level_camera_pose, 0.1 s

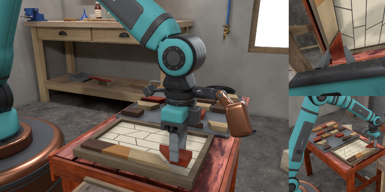R 77 301 521, 0 100 0, 43 0 90, 42. Camera 926, 0 30 95, 100 1 0
R519575380500600500543500590042

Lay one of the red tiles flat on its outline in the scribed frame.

R519578380500600500543500590032
